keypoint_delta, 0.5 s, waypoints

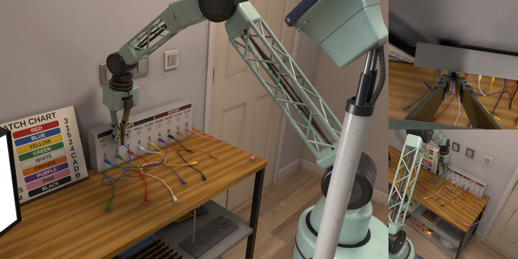R -284 710 1385, -8 99 8, 70 0 71, 12. Camera 849, 2 43 90, 100 -4 0

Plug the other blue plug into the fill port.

R491500509508500509491500492
